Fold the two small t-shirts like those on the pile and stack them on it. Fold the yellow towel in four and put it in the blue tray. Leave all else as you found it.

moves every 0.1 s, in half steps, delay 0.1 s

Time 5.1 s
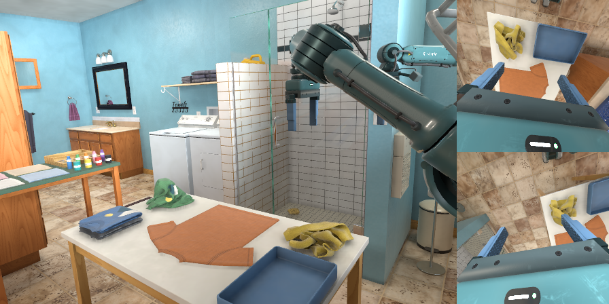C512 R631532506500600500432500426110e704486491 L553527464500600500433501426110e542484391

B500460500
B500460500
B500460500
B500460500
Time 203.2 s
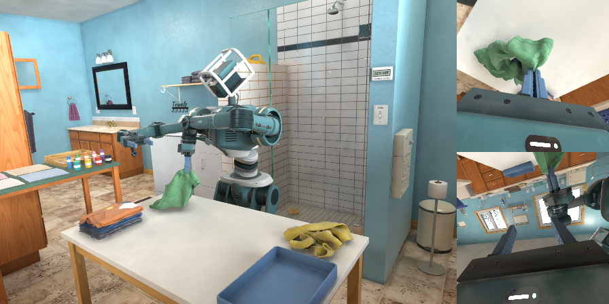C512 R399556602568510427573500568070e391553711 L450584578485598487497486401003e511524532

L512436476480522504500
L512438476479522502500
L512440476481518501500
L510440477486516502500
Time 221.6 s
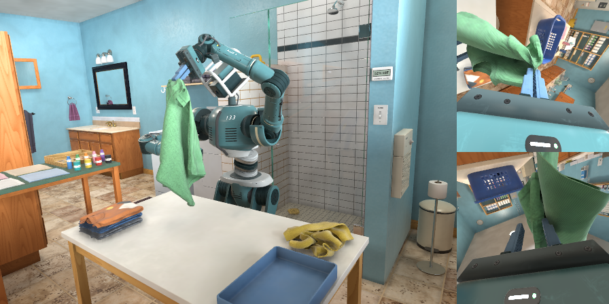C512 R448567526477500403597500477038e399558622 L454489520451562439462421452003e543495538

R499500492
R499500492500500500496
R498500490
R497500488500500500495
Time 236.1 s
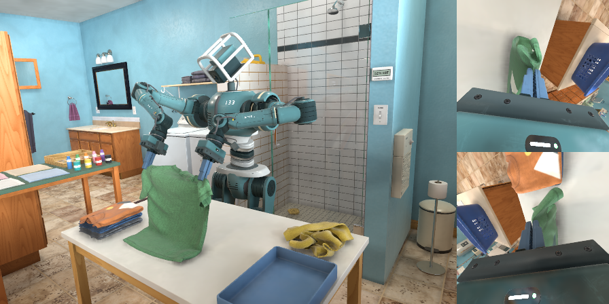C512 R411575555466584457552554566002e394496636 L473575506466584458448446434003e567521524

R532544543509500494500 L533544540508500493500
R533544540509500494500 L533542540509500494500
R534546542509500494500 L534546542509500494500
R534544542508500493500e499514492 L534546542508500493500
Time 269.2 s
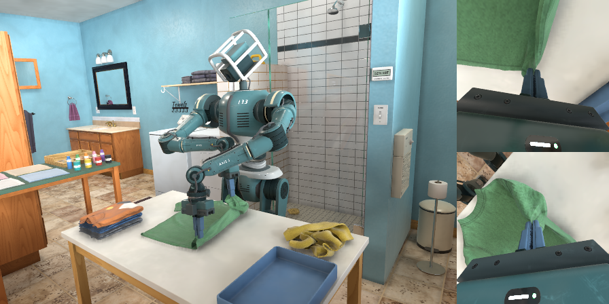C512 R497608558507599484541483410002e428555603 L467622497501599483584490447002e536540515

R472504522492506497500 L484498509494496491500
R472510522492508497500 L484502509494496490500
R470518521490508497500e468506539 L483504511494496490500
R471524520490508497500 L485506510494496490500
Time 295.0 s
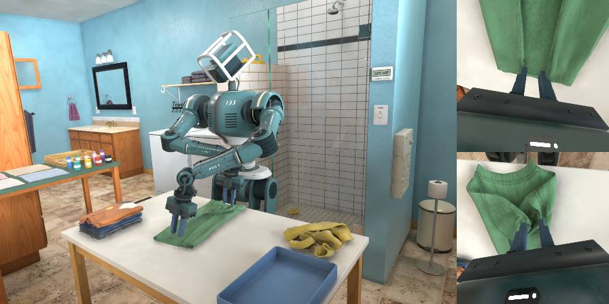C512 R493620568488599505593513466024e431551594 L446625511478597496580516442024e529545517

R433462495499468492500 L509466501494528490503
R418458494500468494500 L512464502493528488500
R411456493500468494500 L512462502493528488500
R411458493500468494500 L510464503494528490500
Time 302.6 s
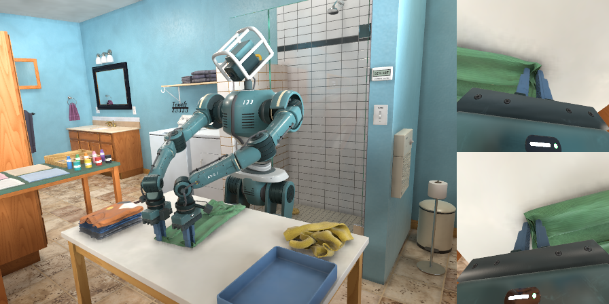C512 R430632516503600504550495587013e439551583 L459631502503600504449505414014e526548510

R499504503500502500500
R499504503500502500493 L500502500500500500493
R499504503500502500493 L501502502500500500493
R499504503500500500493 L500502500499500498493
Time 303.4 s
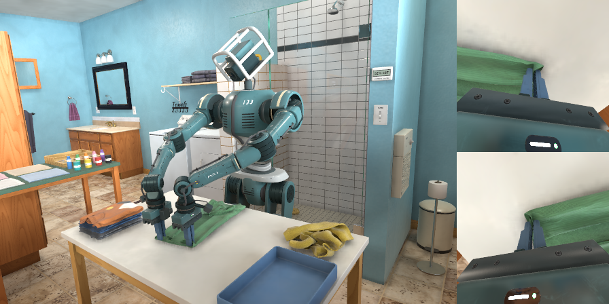C512 R430632516504600504550495586005e438551583 L459631502503600504449505414004e526548510

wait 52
L500502500
R499496503 L500494500
R500486504 L501486502
R500476506 L501476502
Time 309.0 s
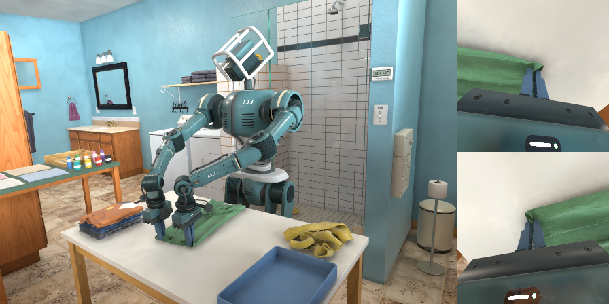C512 R430631516504600504550495586004e438551584 L459630502503600504449505414004e526548510

R500470506501500502500 L501470504e508476488
R501468504 L501466504
R502468506e477476507 L502468506501500502500
R503464507498502501500 L506466509499500503500
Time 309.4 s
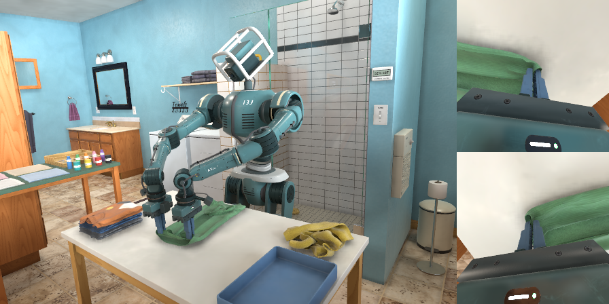C512 R431625517503600504550495586004e432548586 L459624503503600504449505414004e528544508

R506464510496502501500 L506464510496500501500
R509462516495500504500 L508462514494500502500
R510460520495500504500 L509460518
R513458521494500502500 L513460523497500503500
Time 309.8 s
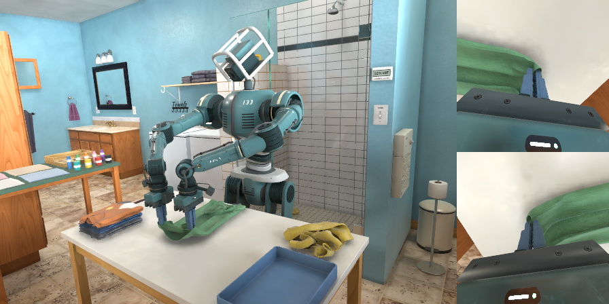C512 R432617520500600501551499586004e425542590 L461616506501600501449502414004e532539505

R513460523496500501500 L513460523495500504500
R513462523496500501500 L514464524494500502500
R514466524494500502500 L514466524494500502500e512472491
R516470528493500505500e474472526 L515470526494500502500
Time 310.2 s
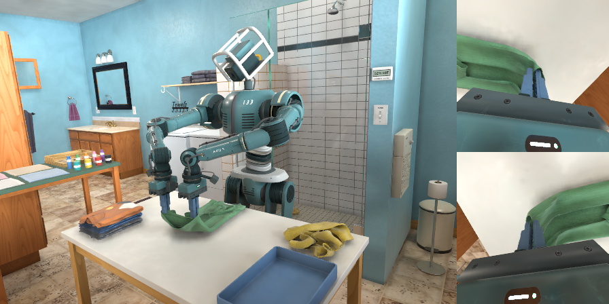C512 R435608524499600498551503586004e418537596 L464608511499600498449497414004e536534502

R517472532493500505500e474474528 L517472532493500505500
R519472531493500505500 L520474533493500505500
R520476533493500503500 L520476533493500505500
R518480529493500503500 L518480529493500503500
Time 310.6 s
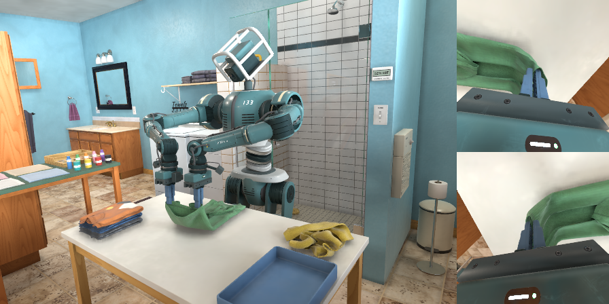C512 R439602531495600492551509586004e412532602 L468602517495600492449491414004e540529500

R514484524493500505500 L514484524493500503500
R508490514 L508490514
hold
L500500500
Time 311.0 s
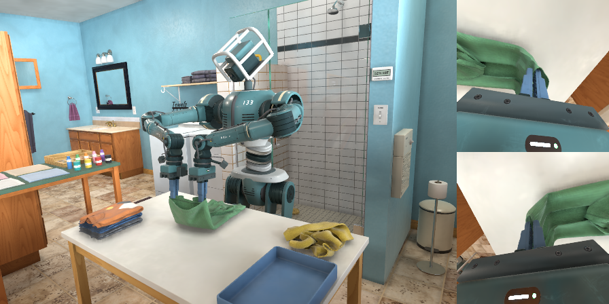C512 R441599536493599488550514585004e409530606 L470599522493599488450486415004e542527499

L500502500500500500500
hold
hold
L500500500
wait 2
B496499500
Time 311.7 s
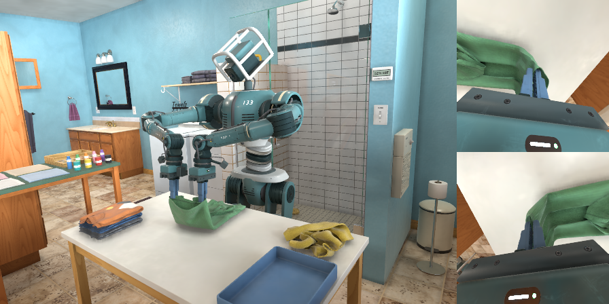C512 R441599535493599488550514585004e409530606 L470599522493599488450486415004e542527499

B486498500
B471496500
B457494500
B447492500
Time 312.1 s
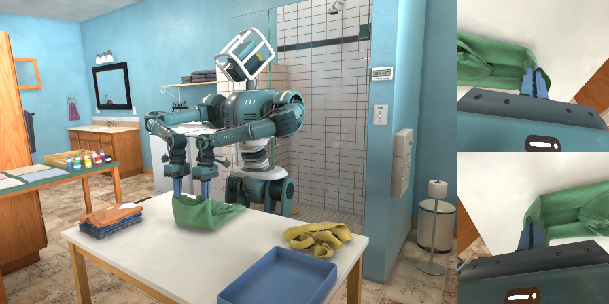C512 R445600542493599489550513585004e412530611 L474599528493599489450487415004e545527504

B443491500
B443492500
B447493501
B457494501
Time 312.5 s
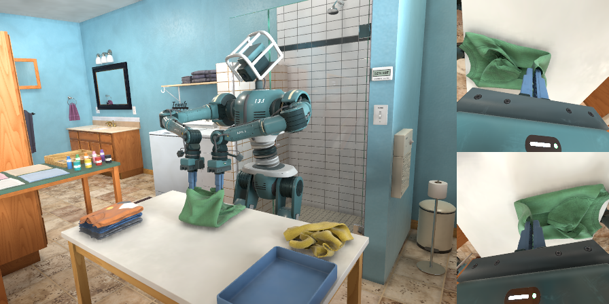C512 R458599564493599488550514585004e425530632 L487599550493599488450486415004e557527525

B470495500
B484497500
hold
hold
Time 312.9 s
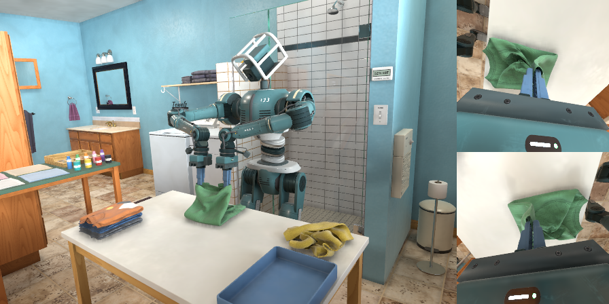C512 R464599574493599488550514585004e432530644 L493599560493599488450486415004e564527537

hold
hold
hold
hold
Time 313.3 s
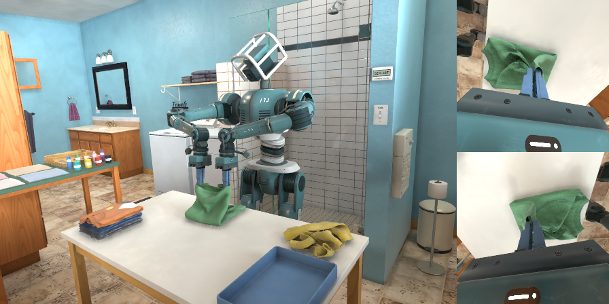C512 R464599573493599488550514585004e432530644 L493599559493599488450486415004e564527537

hold
hold
hold
R504508509494500502500 L504508509494500502500
R509516518491500506500 L510516520491500506500
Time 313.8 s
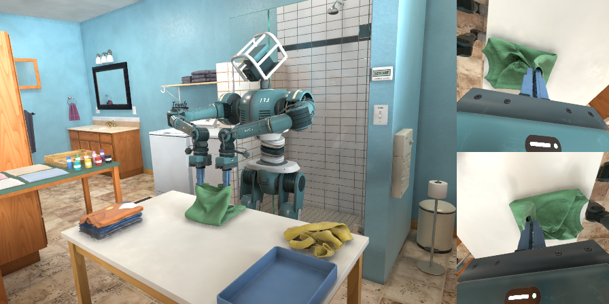C512 R464599573493599488550514585004e432530644 L493599559493599488450486415004e564527537

R513522527490500506500 L513520527490500506500
R516522528490500506500 L514522529490500506500
R514524529490500506500 L514526529490500506500
R513526527490500506500 L513526527490500506500
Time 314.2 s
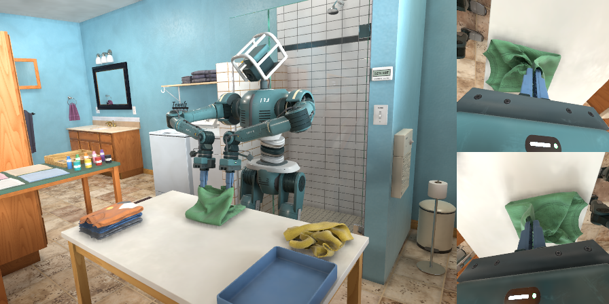C512 R467604579488597480549523584004e430532648 L496603565488597480451477416004e564529537

R514530524489500504500 L515530526490500506500
R513532523490500506500 L514532524490500506500
R513534523490500506500 L513534523490500506500
R512536523488500507500 L513536523490500506500
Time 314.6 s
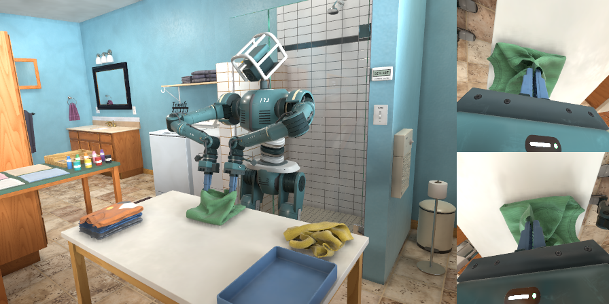C512 R470610584484595473548532582004e429536651 L498610570484595472452468418004e562533538

R512538523488500507500 L513536523488500507500
R513534521490500506500 L513534521488500507500e481524512
R511530517490500506500 L511530517490500506500
R508524514490500506500 L508524514490500506500
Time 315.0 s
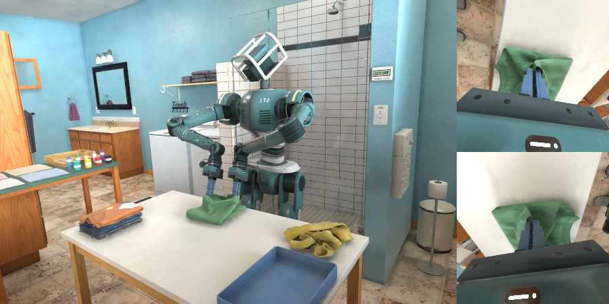C512 R472618589479591465546541579004e429542653 L501617575479591464454459421004e558539541

R506514509 L506514509
R501504502
hold
hold
hold
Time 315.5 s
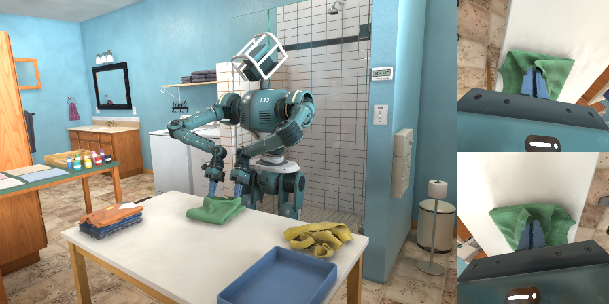C512 R473621590477589461545545577004e429546654 L502620576477589461455455423004e557542542

hold
L499500498
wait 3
R500500500498500501500
hold
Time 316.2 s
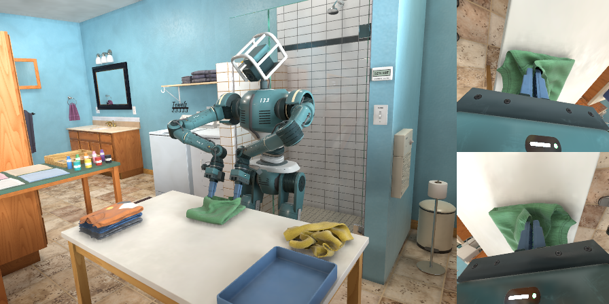C512 R473621590477589461545545577004e429546654 L502620576477589461455455423004e557542542

hold
hold
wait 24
R502508506e501500497 L501508504498500501500
R504518511496500501500e503508501 L506516509496500501500
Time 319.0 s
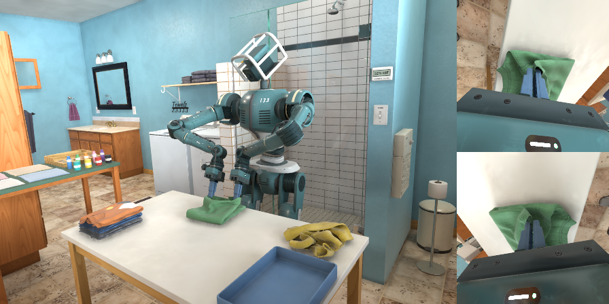C512 R473621590477589461545546577004e429546655 L502620576477589461455455423004e557542542

R505524513 L509520512494500502500
R506524515496500501500 L509522512
R503522514495502504500 L508520510496500501500
R505518513495502504505 L506516510496500501504
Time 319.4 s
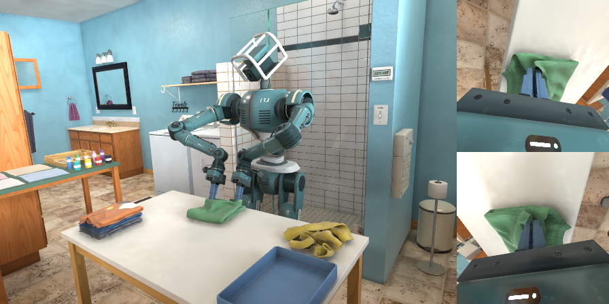C512 R474625593476588459544548576004e430548655 L503624578476588459456452424004e555545544

R506510509498500501500 L506508509
R503502507500500500510 L504502505498500501509
R502496506 L504496505
R502494506500500500508 L502494506500500500507
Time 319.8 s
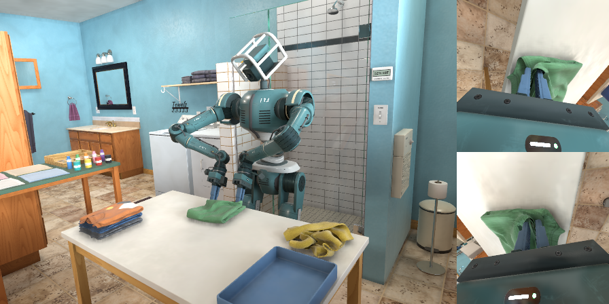C512 R475627595475587457544550575014e431551656 L505626580475587457456450425015e554548545

R501496504 L502496506
R501498502 L501498504
R501498502
R501498502
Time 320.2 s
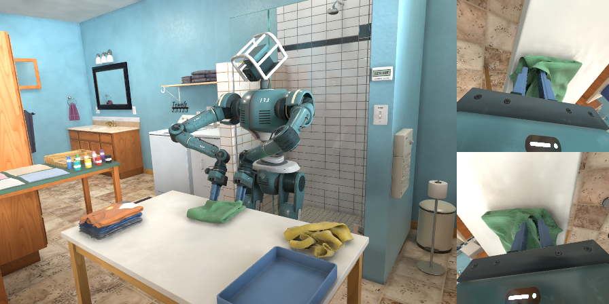C512 R475627596475587457544550575022e430551657 L505625581475587457456450425022e554548545

R505498507 L505498507
R508500514 L508498514
R513498523 L513498523
R515496526500500500503 L515496526500500500503
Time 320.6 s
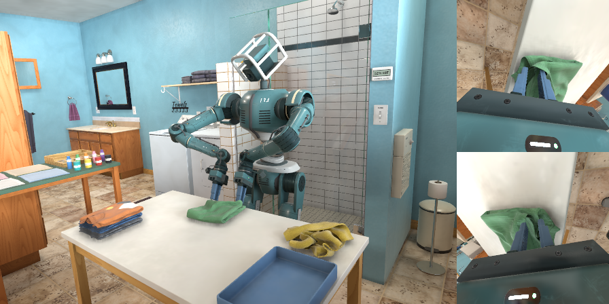C512 R476626597475587457544550575022e430551657 L506625582475587457456450425022e554548545

R514496524 L514496524500500500503e490504506
R509494518502500499503 L509494518502500499503
R506484509507500495500 L506484509507500497500
R503472501512500493504 L501472502512500493504
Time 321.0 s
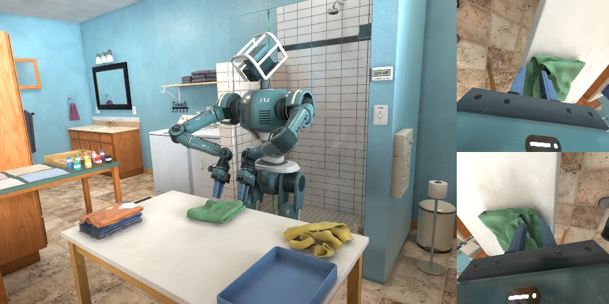C512 R479625602475587457544549575028e430552659 L509624587475587457456450425028e552549547

R500458500516500491500 L499458498515500490500
R499446498516500491504e487450490 L497446499517500489504
R499440498516498491500 L499438498516500491500
R499438498518498491504 L499438498516500491504
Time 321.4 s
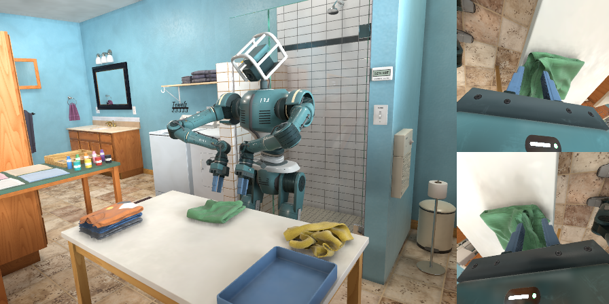C512 R479617602480592467547539579036e428545657 L509615587481592467453461420036e555543543

R497444499518500491500 L499444498516500491500
R497456499516500491500 L497454499516500491500
R499476498509500494500 L498476501510500494500
L499492498
